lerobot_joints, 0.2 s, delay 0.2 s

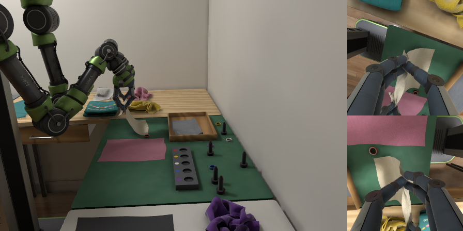R joints -46 16 118 -24 -105 -151, 423 81 133, -6 -1 -100, -99 -8 6, 0, tips 0 -6 146, 12 6 147, -12 4 147. L joints -1 0 141 -9 -108 -171, 411 230 138, -9 -1 -100, 97 23 -9, 0, tips 0 5 147, 12 -5 147, -12 -5 148. Torso joints 554. Base. Camera 589 -1149 509, 4 94 -33, 100 -5 -2
{"right_j1.pos": -46.2, "right_j2.pos": 16.4, "right_j3.pos": 118.3, "right_j4.pos": -24.1, "right_j5.pos": -104.5, "right_j6.pos": -150.9, "right_grip.pos": 0, "right_thumb_x.pos": 0.0, "right_thumb_y.pos": -6.2, "right_thumb_z.pos": 146.3, "right_index_x.pos": 11.5, "right_index_y.pos": 5.8, "right_index_z.pos": 146.7, "right_middle_x.pos": -11.5, "right_middle_y.pos": 4.1, "right_middle_z.pos": 147.5, "left_j1.pos": -1.3, "left_j2.pos": 0.4, "left_j3.pos": 141.4, "left_j4.pos": -9.4, "left_j5.pos": -107.8, "left_j6.pos": -171.4, "left_grip.pos": 0, "left_thumb_x.pos": 0.0, "left_thumb_y.pos": 5.0, "left_thumb_z.pos": 146.5, "left_index_x.pos": 11.5, "left_index_y.pos": -5.3, "left_index_z.pos": 147.1, "left_middle_x.pos": -11.5, "left_middle_y.pos": -5.3, "left_middle_z.pos": 148.1, "t1.pos": 554.5, "forward.pos": 0.0, "left.pos": 0.0, "turn_left.pos": 0.0}

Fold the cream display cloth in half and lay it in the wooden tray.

{"right_j1.pos": -48.0, "right_j2.pos": 12.6, "right_j3.pos": 120.0, "right_j4.pos": -23.7, "right_j5.pos": -104.7, "right_j6.pos": -148.4, "right_grip.pos": 0, "right_thumb_x.pos": 0.0, "right_thumb_y.pos": 10.1, "right_thumb_z.pos": 138.1, "right_index_x.pos": 11.5, "right_index_y.pos": -5.0, "right_index_z.pos": 141.5, "right_middle_x.pos": -11.5, "right_middle_y.pos": -8.9, "right_middle_z.pos": 141.0, "left_j1.pos": -1.4, "left_j2.pos": -4.5, "left_j3.pos": 142.4, "left_j4.pos": -8.7, "left_j5.pos": -106.9, "left_j6.pos": -171.2, "left_grip.pos": 0, "left_thumb_x.pos": 0.0, "left_thumb_y.pos": -11.2, "left_thumb_z.pos": 138.6, "left_index_x.pos": 11.5, "left_index_y.pos": 5.6, "left_index_z.pos": 142.0, "left_middle_x.pos": -11.5, "left_middle_y.pos": 9.6, "left_middle_z.pos": 141.2, "t1.pos": 554.5, "forward.pos": 0.0, "left.pos": 0.1, "turn_left.pos": 0.0}
